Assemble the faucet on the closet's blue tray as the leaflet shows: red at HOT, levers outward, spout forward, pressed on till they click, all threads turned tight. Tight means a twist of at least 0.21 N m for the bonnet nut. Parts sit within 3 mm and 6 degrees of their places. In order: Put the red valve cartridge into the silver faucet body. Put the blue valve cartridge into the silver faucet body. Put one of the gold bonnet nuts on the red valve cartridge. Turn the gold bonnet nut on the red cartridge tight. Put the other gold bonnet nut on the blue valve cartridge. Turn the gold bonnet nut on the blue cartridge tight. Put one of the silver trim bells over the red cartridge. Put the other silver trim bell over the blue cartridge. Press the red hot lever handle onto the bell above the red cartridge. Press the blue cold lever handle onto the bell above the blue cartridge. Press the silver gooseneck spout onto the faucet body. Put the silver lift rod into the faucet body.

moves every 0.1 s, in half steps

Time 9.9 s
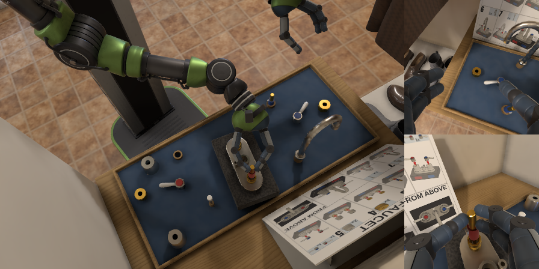C564 R510691316498537407400499501007t500488645i512512646m488512647e412644382 L552677400552564444427500431074t500546646i512455647m488455647e452652459

R501500498502518501500
R503502500502534501500m500493497
R503506500500532500500
R502512501
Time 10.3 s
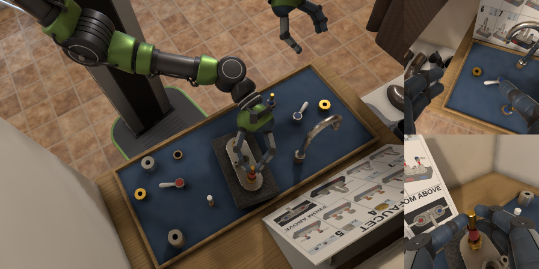C564 R510692316487538408401498514007t500488645i512512646m488512646e420640381 L553677400552564444427500431074t500546646i512455647m488455647e452652459

R497518500
R496518502
hold
hold
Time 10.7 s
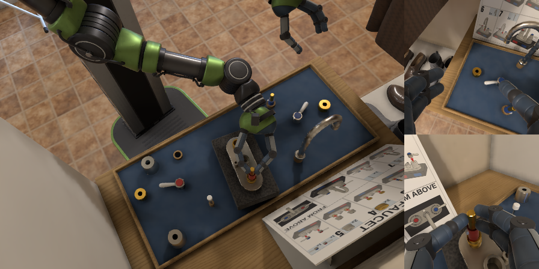C564 R510695316484537409401498517007t500488645i512512646m488511646e424638381 L553677400552564444427500431074t500546646i512455647m488455647e452652459

hold
hold
R497508500
R497516500
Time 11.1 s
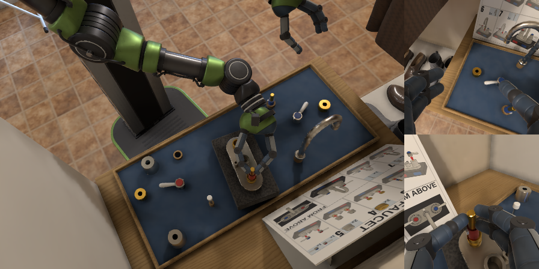C564 R510696316484538409401498517007t500488645i512512646m488512646e424638381 L553677400552564444427500432074t500546646i512455647m488455647e452652459

R496520499
R497522500
R497520500
R497518500
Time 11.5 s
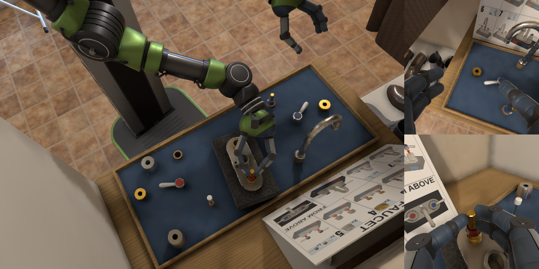C564 R510699316484538409401498517007t500488645i512512646m488511646e427636380 L553677400552564444427500431074t500546646i512455647m488455647e452652459

hold
hold
hold
hold
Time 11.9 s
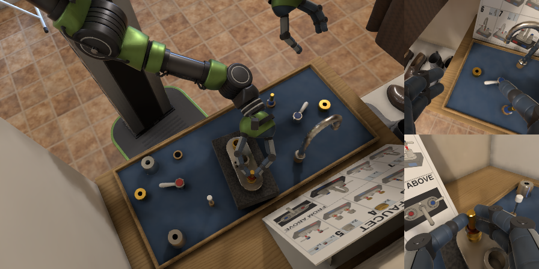C564 R510701316484538409401498517007t500488645i512512646m488511646e428635380 L553677400552564444427500431074t500546646i512455647m488455647e452652459

R497500500t500505498i500495498m500495498
Rt500502499i500498499m500498499
Rt500499500i500501500m500501500
Rt500498500i500502500m500502500
Rt500497500i500503500m500503500
Rt500497500i500503500m500503500
Rt500498500
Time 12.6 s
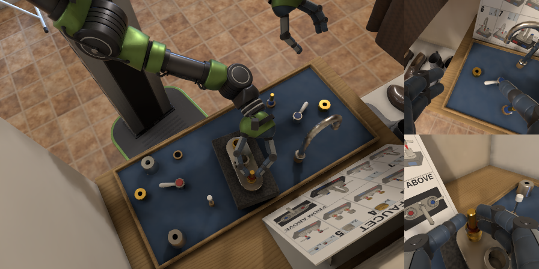C564 R510701316484538409401498517015t500484645i512516646m488516646e429635380 L553677400552564444427500431074t500546646i512455647m488455647e452652459

Rm500502500
Rt500499500i500501500
hold
R497496500t500499500
R498492503
R498484509
R500472516
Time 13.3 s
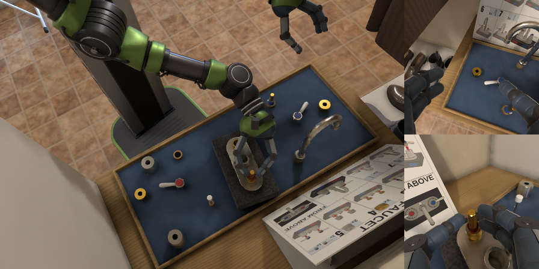C564 R510700317484538409401498517017t500483645i512517646m488516646e428635380 L553677400552564444427500431074t500546646i512455647m488455647e452652459

R501462521
R500458523
R500460523
R498470516
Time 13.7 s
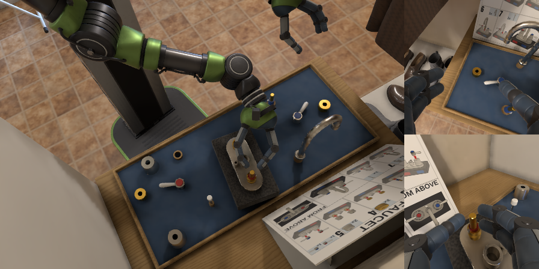C564 R511694320484538409401498517017t500482645i512517646m488517646e424638382 L553677400552564444427500432074t500546646i512455647m488455647e452652459

hold
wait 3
R497498500
hold
hold
